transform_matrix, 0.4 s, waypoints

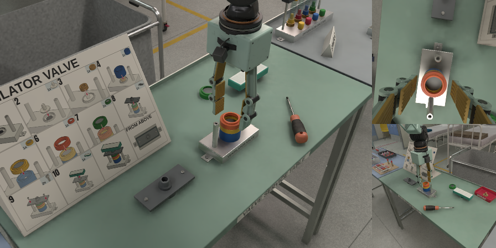R 839 435 103, 0 0 -100, 100 -1 0, 74. Camera 379 1066 736, 53 -54 -66, -71 -70 0
matrix: 0.009 1.000 0.002 0.839 1.000 -0.009 -0.001 0.435 -0.001 0.002 -1.000 0.103; gripper: 0.074

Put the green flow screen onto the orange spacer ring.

matrix: 0.009 1.000 0.001 0.879 1.000 -0.009 -0.002 0.409 -0.002 0.001 -1.000 0.141
